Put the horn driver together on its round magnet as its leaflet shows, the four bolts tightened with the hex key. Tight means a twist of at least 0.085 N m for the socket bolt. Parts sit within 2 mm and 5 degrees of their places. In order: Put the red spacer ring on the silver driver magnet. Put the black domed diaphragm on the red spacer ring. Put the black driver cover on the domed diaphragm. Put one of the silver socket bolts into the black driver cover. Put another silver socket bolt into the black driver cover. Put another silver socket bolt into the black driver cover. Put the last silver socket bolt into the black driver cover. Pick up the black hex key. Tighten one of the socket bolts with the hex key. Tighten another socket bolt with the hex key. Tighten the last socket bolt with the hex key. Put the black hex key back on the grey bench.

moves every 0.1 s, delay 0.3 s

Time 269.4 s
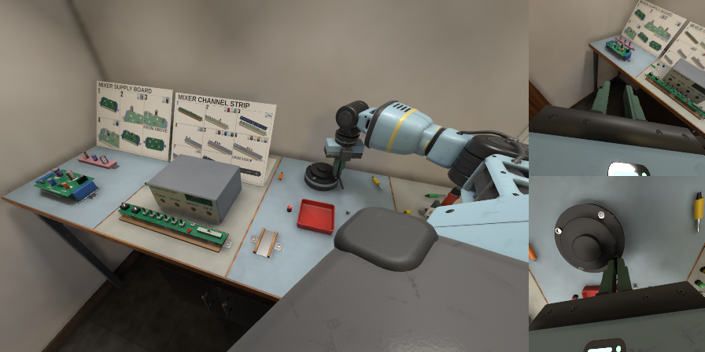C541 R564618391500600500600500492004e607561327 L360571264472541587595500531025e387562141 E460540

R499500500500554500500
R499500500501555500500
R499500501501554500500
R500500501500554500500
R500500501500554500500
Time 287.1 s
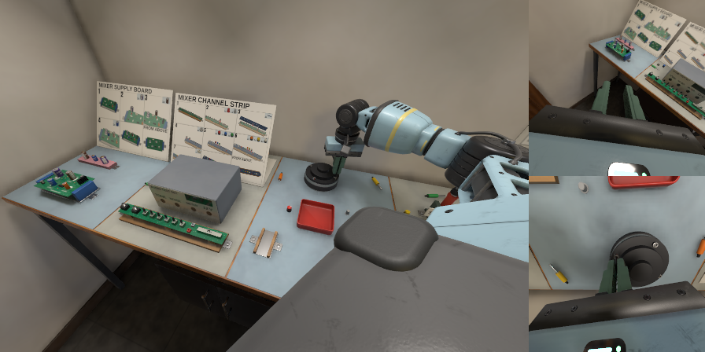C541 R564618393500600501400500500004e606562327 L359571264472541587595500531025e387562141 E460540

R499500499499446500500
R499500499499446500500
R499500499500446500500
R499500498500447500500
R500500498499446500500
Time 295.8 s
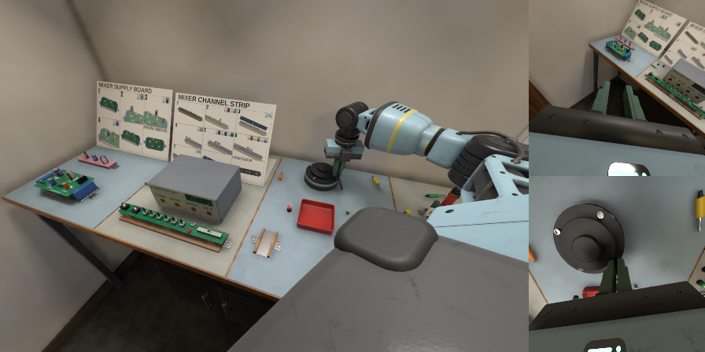C541 R564619391500600500600500490004e607561327 L360571264472541587595500531025e387562141 E460540

R499500500501551500500
R499500501500552500500
R499500501500551500500
R499500501500550500500
R500500501501551500500
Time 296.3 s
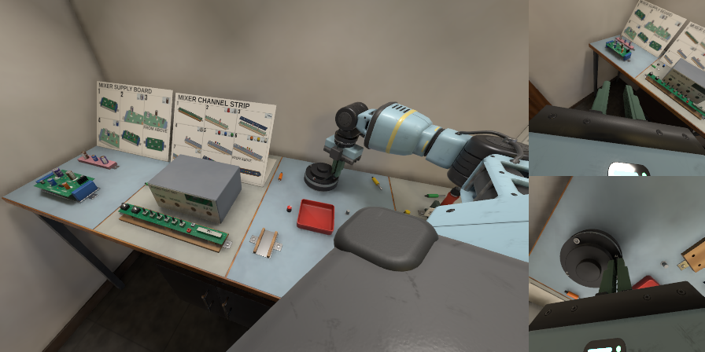C541 R563619391499600500563501422004e607561327 L359571264472541587595500531025e387562141 E460540

R500500501501551501500
R500500501501551501500
R501500501500551500500e499498501
R501500501500551500500
R501500500500551500500
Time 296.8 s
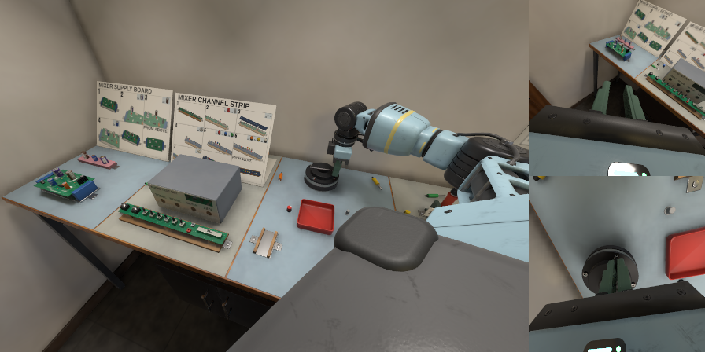C541 R563619392499600501462500408004e606562327 L360571264472541587595500531025e387562141 E460540

R501500500501551500500
R501500500501551500500
R501500500501551501500
R501500499501551501500
R501500499501551500500
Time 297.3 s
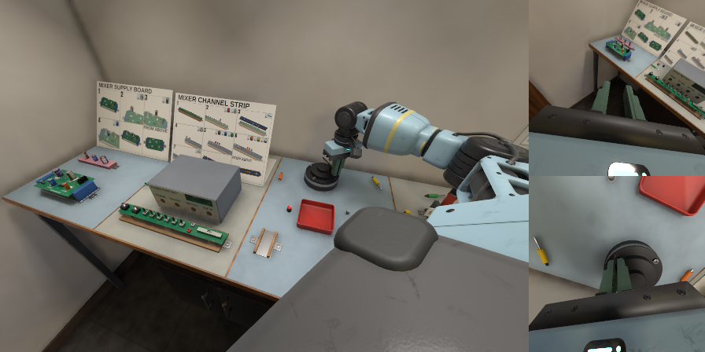C541 R564620393500600501402500479004e606562327 L359572264472541587595500531025e387562141 E460540

R501500499500551500500
R501500499500551500500
R501500498501551500500
R501500498501551500500
R500500498500548501500e501497500
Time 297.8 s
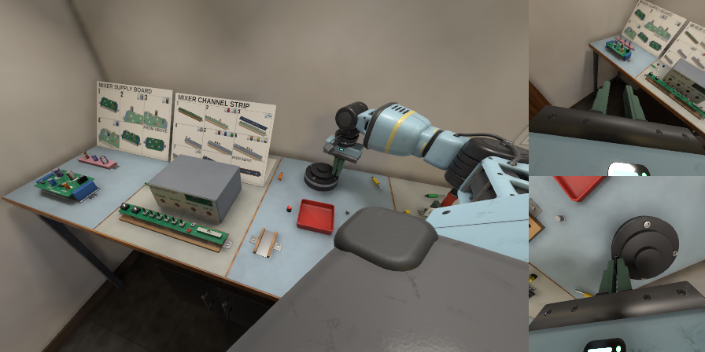C541 R564620393500600501427500569004e606563327 L359572264472541587595500531025e387562141 E460540

R500500499500530501500
R500500499500511500500
hold
hold
R500500499500520500500
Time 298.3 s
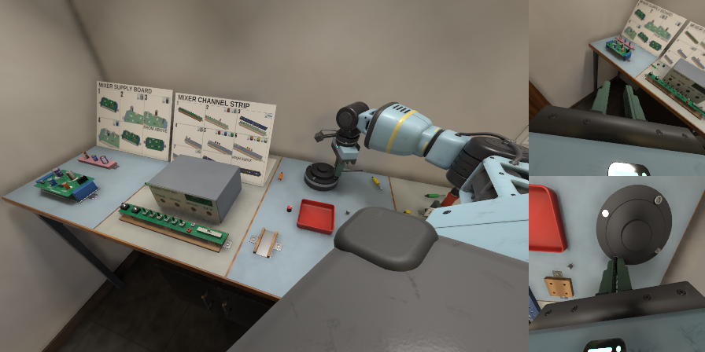C541 R565619392500600500501500600004e607562327 L360571264472541587595500531025e387562141 E460540

R500500499501536500500
R500500499501527500500
hold
R500500499500503500500
hold
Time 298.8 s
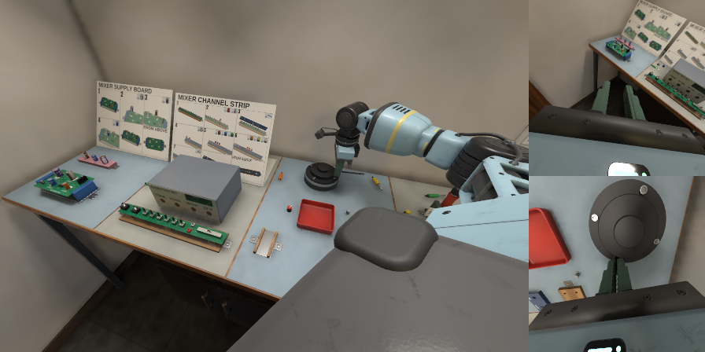C541 R565619392501600500529500596004e607562327 L360571264472541587595500531025e387562141 E460540

R500500500500500500500
R500500500500493500500
R500500500500487500500
R500500500500490500500
hold
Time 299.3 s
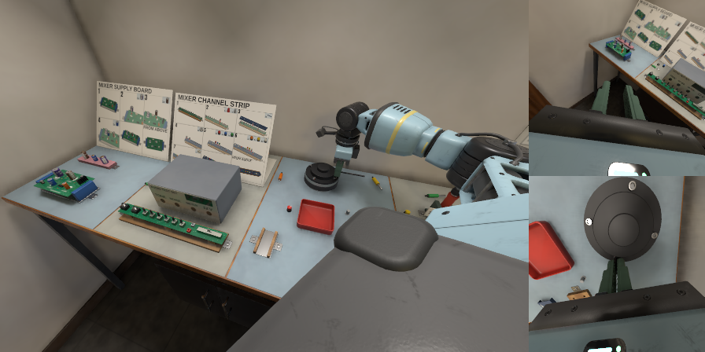C541 R565619392500600500536500593004e607562327 L360571264472541587595500531025e387562141 E460540

hold
hold
L503498502501501500500
L510493506503502500500
L519487510505505501500e498497503
L528481513506508502500e497493503
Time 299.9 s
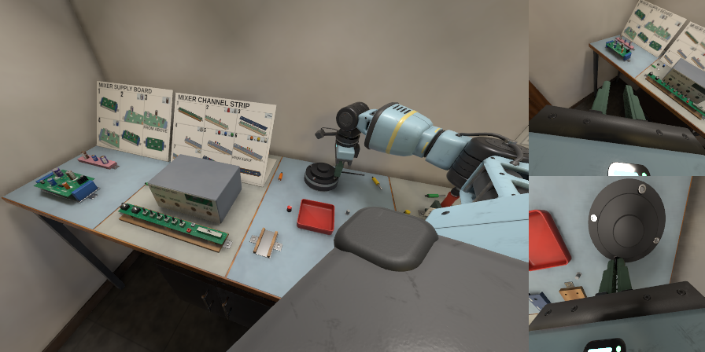C541 R565620392500600500524500597004e607562327 L360571264472541587595500531025e387562141 E460540

L535476515508510502500e497494505
R500500500 L541475516509511501500e496494506
L542477513509511501500e497494505
L540479510508511501500e497495504
L535481507507510501500e497494504
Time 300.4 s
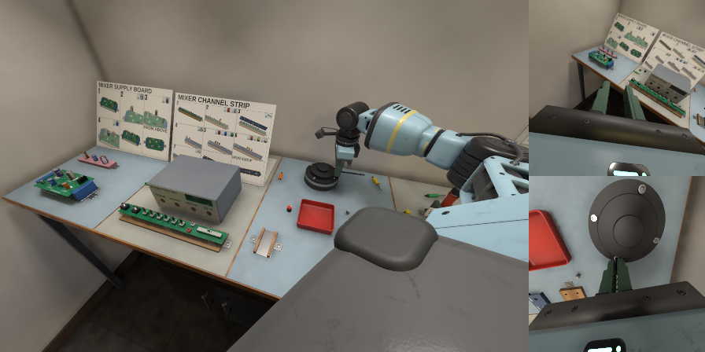C541 R565619392500600500524500597004e607562327 L374562271483530594598499518025e385561143 E460540

L526487504505507501500e498496503
L515491501503504501500
L506497501501502500500
hold
hold
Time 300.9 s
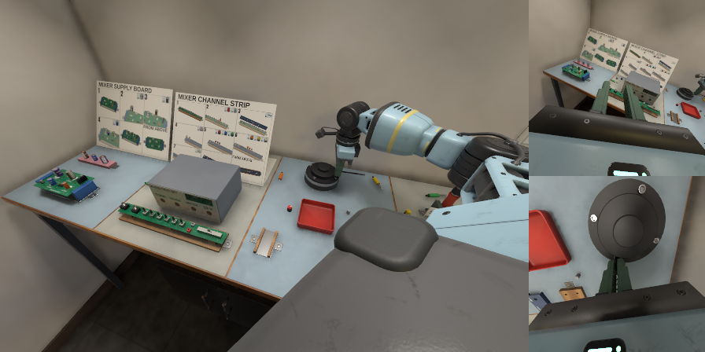C541 R565619392500600500524500597004e607562327 L392552275499518598600500501025e384558145 E460540

hold
R500498500 L494508499497498501515
R500494500 L488517498495495503500
R500488500 L482525497493493505500
R500483500 L478530496491491506500
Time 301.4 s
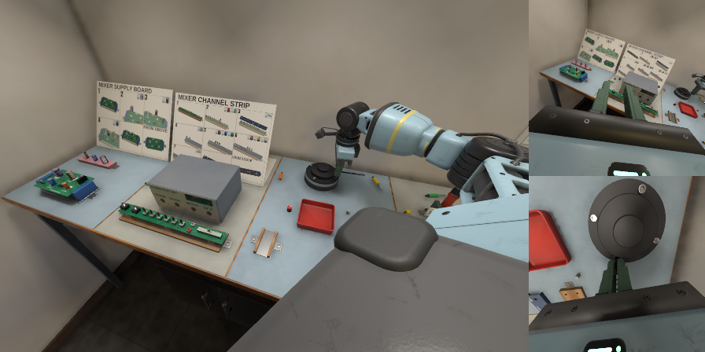C541 R565619392500600500524500597004e607562327 L393552275499518598600500501025e384558146 E460540

R500479500 L474533493490488507500
R500477500 L471535490490487508500
R500481500 L469532488491486508500
R499486500500496500500 L467529486492485509500
R499493500499478500500 L468524485495485509500
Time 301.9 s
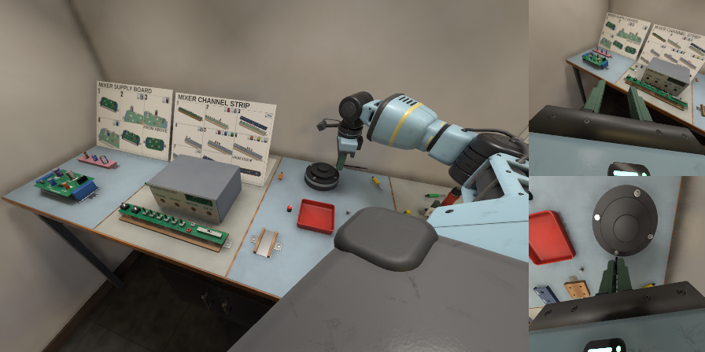C541 R565611392500600500524500597004e607560327 L381567272480532593598512517040e384559145 E460540

R500497500499460500500 L468520483498484509500
R500500500500452500500 L471514483501485510500
R500500500500449500500 L474509484505486510500
R500500500499449499500 L480502486510489510500
R500500500499450499500 L487496490514494509500
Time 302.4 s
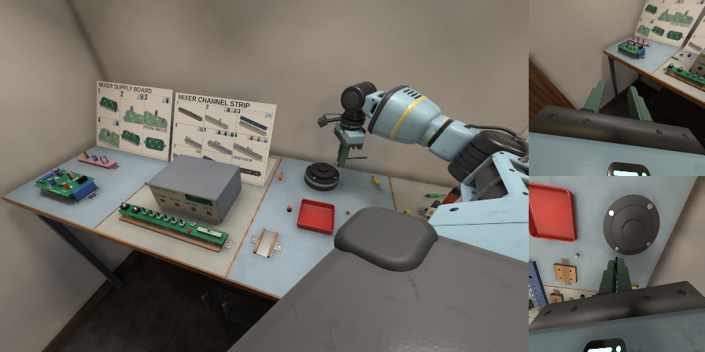C541 R565606392500600500483500599004e607559327 L363581264450534580586530541040e385562144 E460540

R500500500499450500500 L497492495516499507500
R500500500499449500500e501494500 L506491499516503505500
R500500500499449500500 L514492503516508502500
R500500500499450500500 L518493506515511500500
R500501500499450500500 L522497507512513498500
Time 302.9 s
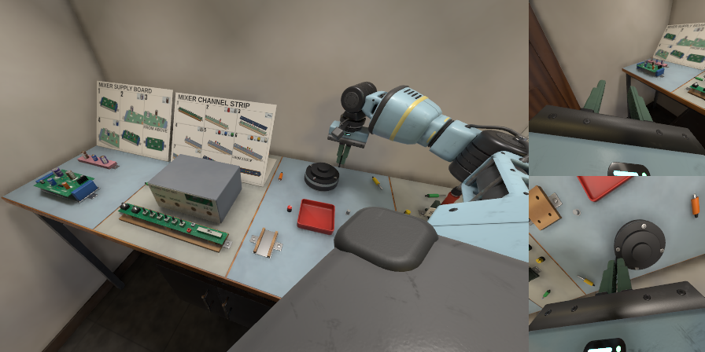C541 R565606392500600500409500542004e607559327 L357580259437507577575530559040e388565140 E460540

R500500500500450500500 L524499508510515497500
R500500500500450500500 L526501508509516496500
R500500500499450500500 L527505508507516494500
R500500500499449500500 L528507508504516493500
R500500500500449500500 L528509509503516492500
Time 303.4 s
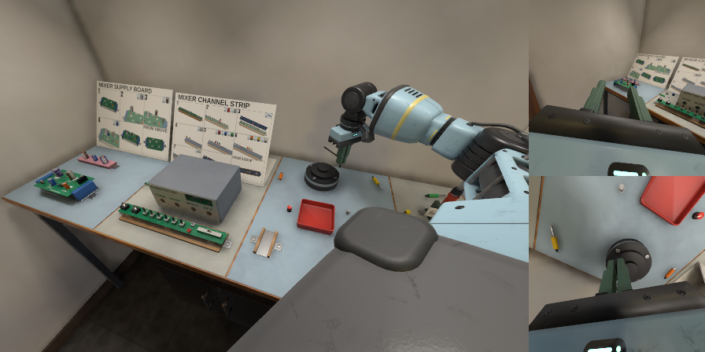C541 R565606392500600500409500458004e608558327 L366578262453490588586516548040e389566138 E460540

R500500500500449499500 L529511509501517491500
R500500500499449499500 L529513509499516491500
R500500500499449500500 L528515509497515491500
R500500500499450500500 L527517509496515490500e499507506
R500500500499450500500 L527518509494515490500
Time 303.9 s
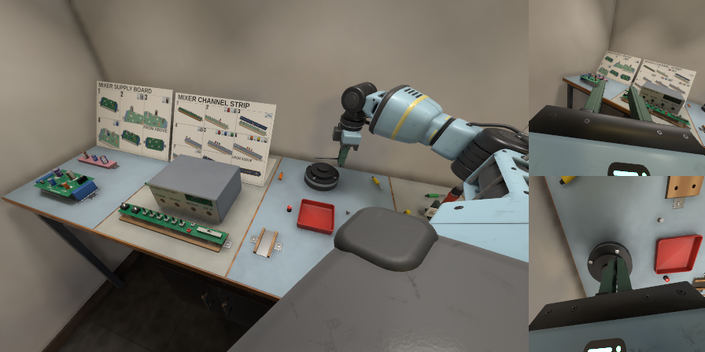C541 R565606392500600500492500400004e608558327 L383583267483488598599499517040e390570138 E460540

R500500500499450500500 L527518510493515491500
R500500500500449500500 L526520512492514491500
R500500500500453500500 L523519513492513492500
R500500500500471500500 L514511508494508495500
R500500500 L505503502
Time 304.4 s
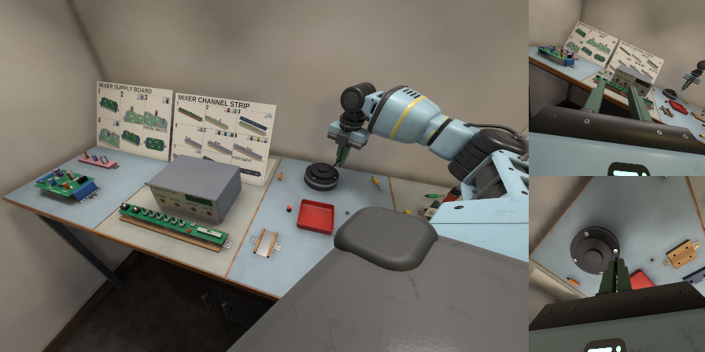C541 R565606392500600499577500436004e607559327 L398593272510498599598482490040e389574142 E460540

R500499500500498500500
hold
R500500500 L500500500
R499500499 L501501501
R493500496501499501500 L508506507497504498500
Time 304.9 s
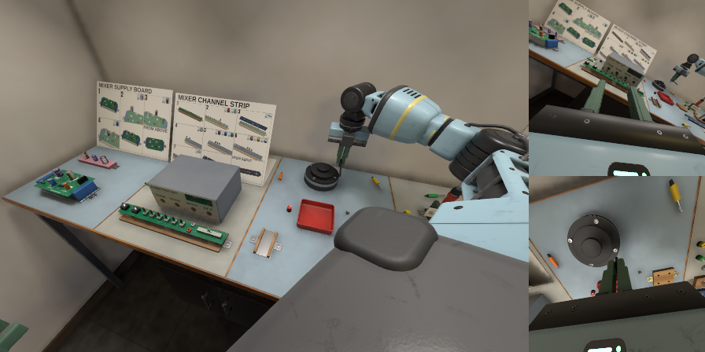C541 R565606392500600500595500468004e607558327 L403597275520504598595475482040e386573147 E460540

R487500493503497502500 L514511513493508496500
R481499490504495503500 L516513517491509497500
R471499484506494505500 L515512519491509499500
R462498479508492506500 L513509519492509500500
R456498476509490506500 L509505516494507502500
